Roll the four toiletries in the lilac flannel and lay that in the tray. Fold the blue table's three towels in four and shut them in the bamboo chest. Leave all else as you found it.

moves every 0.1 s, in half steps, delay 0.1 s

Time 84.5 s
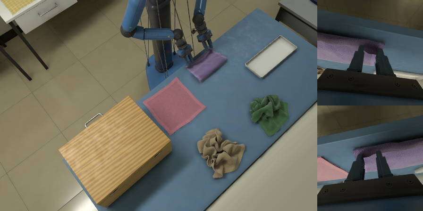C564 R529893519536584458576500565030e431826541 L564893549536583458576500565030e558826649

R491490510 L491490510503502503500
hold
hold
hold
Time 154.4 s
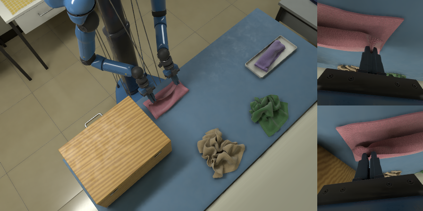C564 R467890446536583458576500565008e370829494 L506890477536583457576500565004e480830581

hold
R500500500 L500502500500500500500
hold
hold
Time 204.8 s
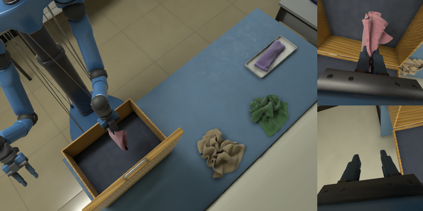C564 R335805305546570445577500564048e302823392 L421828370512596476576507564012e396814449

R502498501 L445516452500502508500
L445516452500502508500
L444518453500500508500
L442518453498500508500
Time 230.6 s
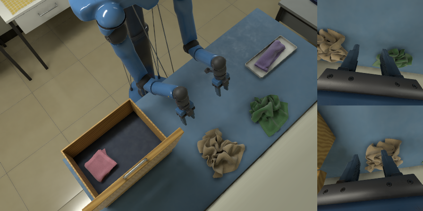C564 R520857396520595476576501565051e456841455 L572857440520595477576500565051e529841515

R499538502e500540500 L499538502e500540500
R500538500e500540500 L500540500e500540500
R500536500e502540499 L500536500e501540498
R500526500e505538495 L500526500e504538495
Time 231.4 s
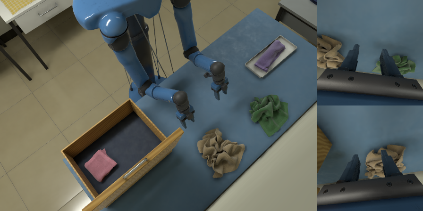C564 R521868396520595476576501565051e457855454 L572868440520595477576500565051e529855515

hold
hold
R482498499498500499500 L484514469493504496491
R464494496499500498500 L468528435488508490482
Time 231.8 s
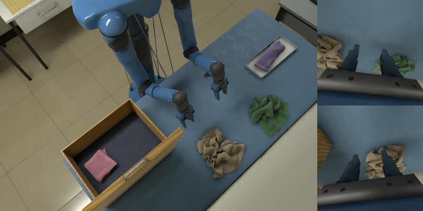C564 R520868397520595475576501565051e457855454 L572868440520595476576500565051e529855515

R455492496497500497500 L461534425487510488500
R456492494497502497500 L459532422484510489473
R458492495497502497500 L461532423484510489500
R457492497497500497500 L463532425484510489479
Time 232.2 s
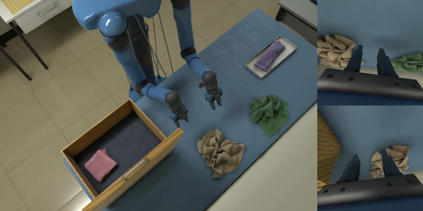C564 R510866396522594473577500564051e452857457 L563876423525590465581500559029e525855514

R459492497497500497500 L463532425482510489500
R462492496 L461532423482510489493
R476496497 L459530422484510489500
R492500500500500500500 L463530425484510489500
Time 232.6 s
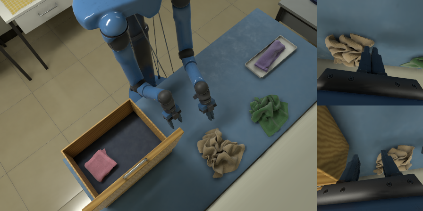C564 R502865395524593471577500564051e446859459 L555883407529583453585500553007e521854511

L479536442
L497540460
L505540466
L506540471
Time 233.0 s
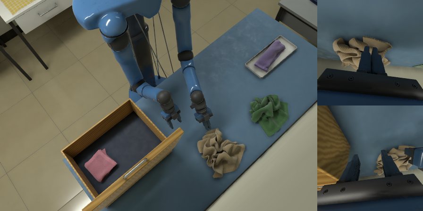C564 R502865395524593472577500564051e446859459 L551891395531579447587500550007e520852506

L506532479
L506520485
L505512491
L504508495
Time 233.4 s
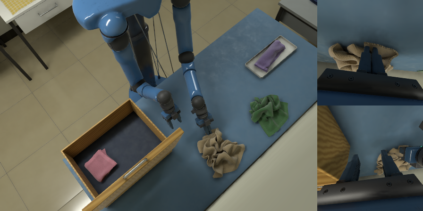C564 R502865395524593472577500564051e446859459 L553897391531579447587500550007e521849501

hold
hold
L499504502
L499504504
L495504511500500500500
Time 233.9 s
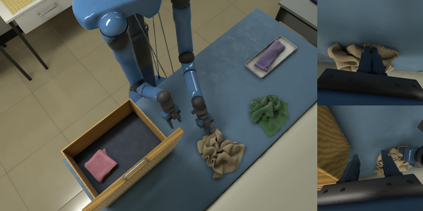C564 R502865395524593472577500564051e446859459 L553898390531579447587500550007e521849500

L491504518
L490504522
L489504524
L487504532506502502500
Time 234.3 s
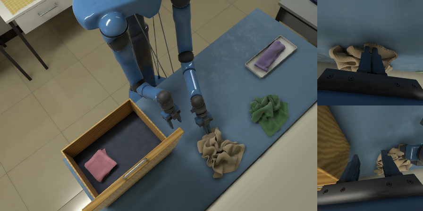C564 R502865395524593472577500564051e446859459 L552898393531579446587500550007e520851504

L485506539511506505500
L483506545512506508500
L485506548512506508500
L485506546513506506500
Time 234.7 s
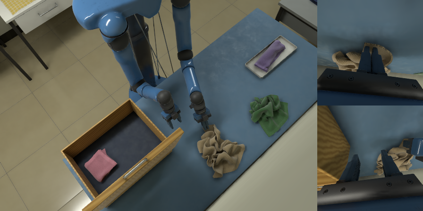C564 R502865395524593472577500564051e446859459 L549898401527582450588500547007e520854509

L484504541511506505500
L490504528507504504500
hold
hold
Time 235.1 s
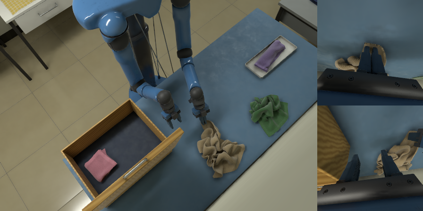C564 R502865395524593472577500564051e446859459 L546898409522586454590500544007e519856514

hold
L498494501
L498486499502500501519
L498486493508504500500
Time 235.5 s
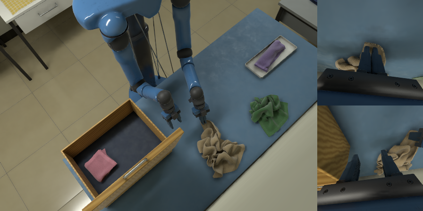C564 R502865395524593472577500564051e446859459 L546897409522587455590500544007e519856514

L497494487516508500536
L496498484521512500500
L497498487519510499500
L498498493512506501500
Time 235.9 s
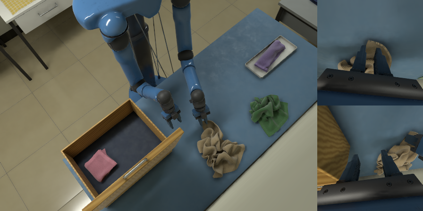C564 R502865395524593472577500564051e446859459 L545896406519591464593495537029e520853507

hold
L499500502500500500500
hold
L500498500
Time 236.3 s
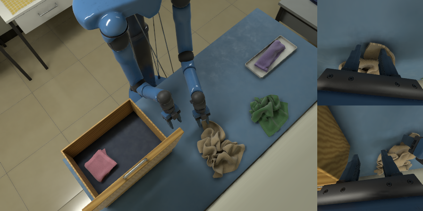C564 R502865395524593472577500564051e446859459 L545896406519593467593494536043e521851503

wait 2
L500500500
hold
L501500498500502500500
L507506490500510500500
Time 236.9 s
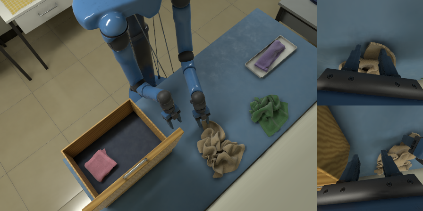C564 R502865395524593472577500564051e446859459 L545896406519593467593494535043e521851503

L514514481500516500500
L511516484500512500500
L504514495
hold
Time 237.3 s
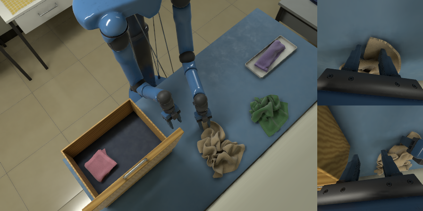C564 R502865395524593472577500564051e446859459 L547899403516593466596494528043e522849501

hold
hold
hold
L499504502500500500495
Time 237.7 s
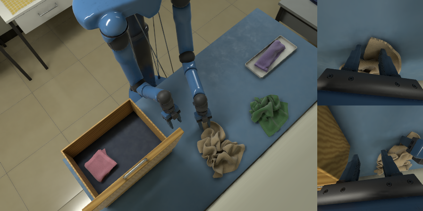C564 R502865395524593472577500564051e446859459 L547899403516593466596494528043e522849501

L501504502500500500490
L503504503
L505504504500500500485
L505504504
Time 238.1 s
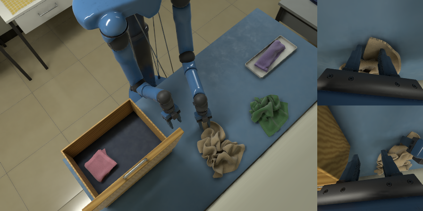C564 R502865395524593472577500564051e446859459 L547899403516592465596493528033e522850501

L503504503502500501493
L505504504
L505504504500500500496
L505504504
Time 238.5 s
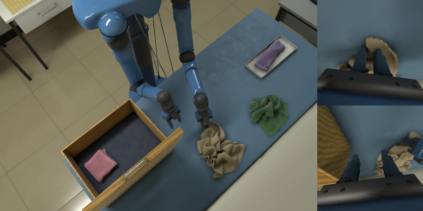C564 R502865395524593472577500564051e446859459 L549899403517592466596493527018e522850501

L505504504501500498495
L505504504
L505504504502500501497
L505504504
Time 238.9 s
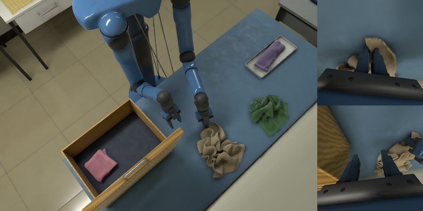C564 R502865395524593471577500564051e446859459 L549899403517592465596492527010e523850502

L506504502500500500495
L508504502501500498495
L507504504
L505504504
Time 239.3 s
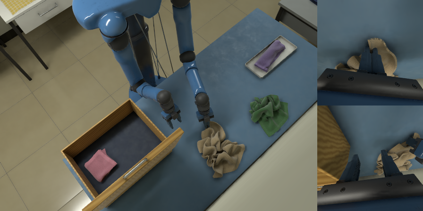C564 R502865395524593471577500564051e446859459 L551899404518592466596492527005e523850502

hold
L503504503
hold
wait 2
L503482513499506510500
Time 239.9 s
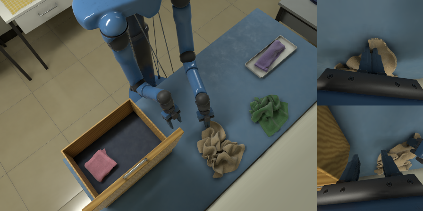C564 R502865395524593472577500564051e446859459 L551899404518592466596491527005e523850502

L507462527496516515500
R500498500 L515452537494524507490
L520452547495528495500
L525454553495530486500
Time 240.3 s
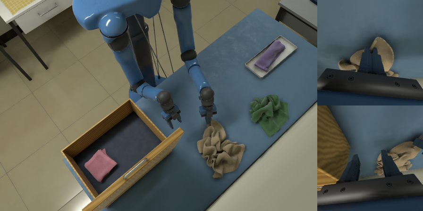C564 R502865395524593472577500564051e446859459 L553892409508592462599498517005e525852507

L528456556495530486500
L528458556495530486500
L530460556495530486500
L532462557494530486500
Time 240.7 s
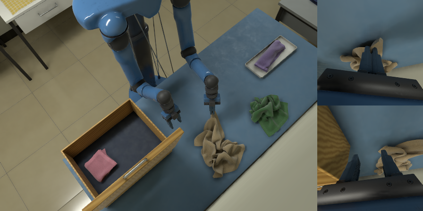C564 R502865395524593472577500564051e446859459 L559882421508590456599488494005e525856516

L532466557495530486500
L532474557497530487500
L534482557501528488500
L538490558503526488500
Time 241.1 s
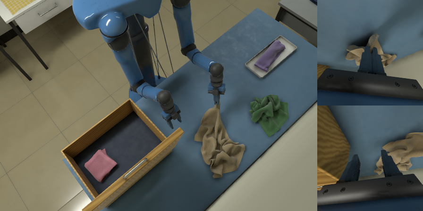C564 R502865395524593472577500564051e446859459 L566875433507587451594478473005e526858524

L540494559501528490500
L538496558501528490500
L538494558503528490500
L538492558503528488500
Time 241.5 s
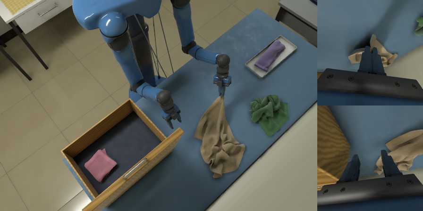C564 R502865395524593472577500564051e446859459 L575873446503587451584471454005e527859529

L536494556501526490500
L521498535502516494500
hold
L500500500
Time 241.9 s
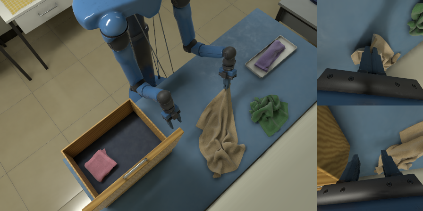C564 R502865395524593472577500564051e446859459 L582872457500587451573467440005e529859532

hold
hold
hold
hold
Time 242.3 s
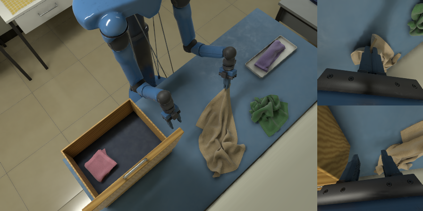C564 R502865395524593472577500564051e446859459 L582872457501588452573467440005e529859532

hold
hold
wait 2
R509506505498486501500
R519512507498472501500
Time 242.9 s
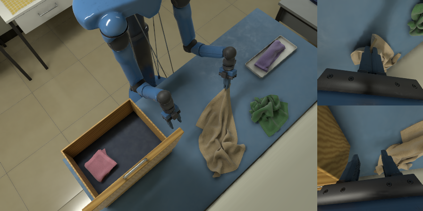C564 R502865395524593472576500565051e446859459 L582872457501588452573467440005e529859532

R523516508497468503500
R523514508497468503500
R523514508497468503500
R521514508495468503497
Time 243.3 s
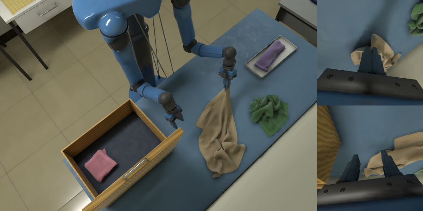C564 R507868397528593476558504581051e446859460 L582872457501588452573467440005e529859532

R520514510495468503500
R522516510497468503500
R523514508497468503500
R521514508497468503500
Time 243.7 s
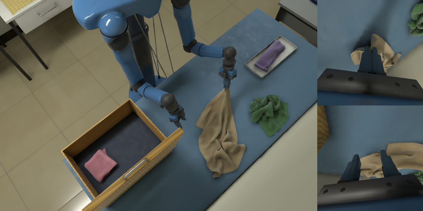C564 R512872398531593480536508593048e447859460 L582872457501588452573467440005e529859532

R520514510497468503500
R520516510497468503500
R520514510498468501500
R521514508498468501500
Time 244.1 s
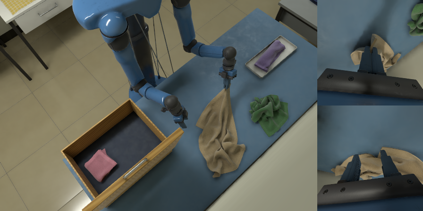C564 R516875400533594486512510599048e448858459 L582872457501588452573467440005e529859532

R521514508497468503500
R520514510495468503500
R520514510495468503500
R520514510497468503500
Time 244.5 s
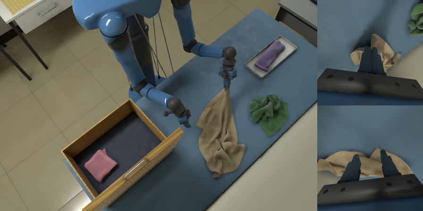C564 R521879402533594492487513598048e450858458 L582872457501588452573467440005e529859532

R520514510497468503500
R521514508497468503500
R519516507497468503500
R518518509497468503497
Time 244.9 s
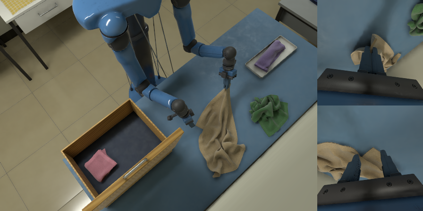C564 R526882404532595498463515592048e453857456 L582872457501588452573467440005e529859532

R522518512499470502500
R521518514504472501500
R521518514506472500500
R522520512506472500500
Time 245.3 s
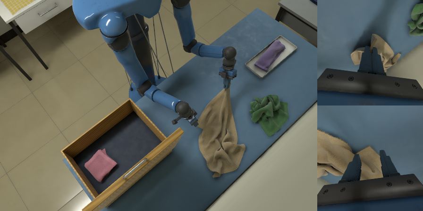C564 R530886407530595506443513581045e456856454 L582872457501588452573467440005e529859532

R522520512506472500500
R522520512506470500500
R521520514506472502500
R521520514506472502500
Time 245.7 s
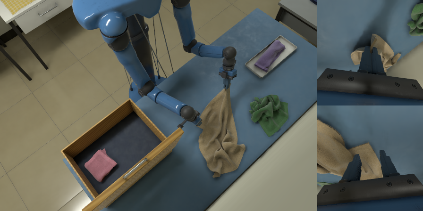C564 R535891409527595517426509567045e460853451 L582872457501588452573467440005e529859532

R521520514506472500500
R520518512506474500500
R510510507504484501500
R504502501
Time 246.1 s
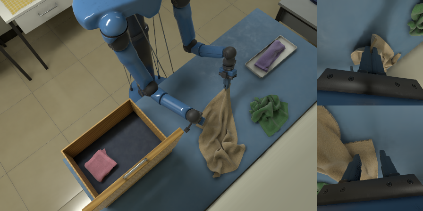C564 R540895412522594527414506551045e465850448 L582872457501588452573467440005e529859532

hold
hold
R500510500500498500500
R501522498500496500500
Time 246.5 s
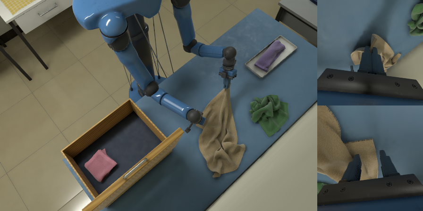C564 R540896412522594527414506550045e466850447 L582872457501588452573467440005e529859532

R501520498
R500514500500500500494
R500508500
R500504500500500500489
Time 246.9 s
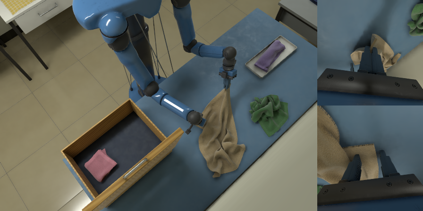C564 R540899412522594527413506549044e466849447 L582872457501588452573467440005e529859532

R501504498500500500500
R502504499500500500493
R505504497
R502504499500500500496
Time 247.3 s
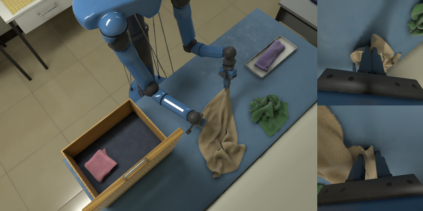C564 R541899411522594527413507549027e466849447 L582872457501588452573467440005e529859532

R504504499
R504504499500500500494
R505504497
R502504499500500500496
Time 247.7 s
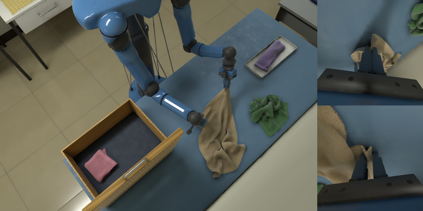C564 R542899411523594526413508548017e467849446 L582872457501588452573467440005e529859532

R505504497
R504504499500500500496
R505504497
R504504499500500500495
